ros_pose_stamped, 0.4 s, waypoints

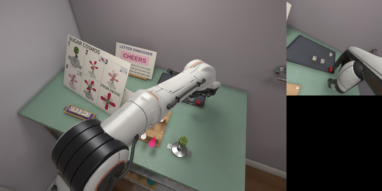R 755 -236 990, -3 -2 -100, 96 -29 -2, 21, tips 21 37 176, 22 96 178, 9 62 106, -14 57 94, -30 55 84. Base. Camera 194 -188 1634, 58 23 -78, 37 -93 0
pose: {position: {x: 0.7551, y: -0.2361, z: 0.9895}, orientation: {x: 0.803, y: 0.596, z: -0.017, w: 0.002}}
gripper: {position: 0.0206}
thumb: {thumb_x: 0.0212, thumb_y: 0.0371, thumb_z: 0.1764}
index: {index_x: 0.0217, index_y: 0.0962, index_z: 0.1783}
middle: {middle_x: 0.0090, middle_y: 0.0618, middle_z: 0.1055}
ring: {ring_x: -0.0139, ring_y: 0.0571, ring_z: 0.0939}
little: {little_x: -0.0303, little_y: 0.0552, little_z: 0.0845}
base: {forward: 0.0000, left: 0.0000, turn_left: 0.000}

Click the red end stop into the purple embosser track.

pose: {position: {x: 0.8050, y: -0.2686, z: 0.9486}, orientation: {x: 0.726, y: 0.688, z: -0.004, w: 0.003}}
gripper: {position: 0.0204}
thumb: {thumb_x: 0.0213, thumb_y: 0.0369, thumb_z: 0.1764}
index: {index_x: 0.0215, index_y: 0.0957, index_z: 0.1783}
middle: {middle_x: 0.0089, middle_y: 0.0619, middle_z: 0.1057}
ring: {ring_x: -0.0140, ring_y: 0.0576, ring_z: 0.0939}
little: {little_x: -0.0306, little_y: 0.0561, little_z: 0.0836}
base: {forward: 0.0000, left: -0.0001, turn_left: 0.000}
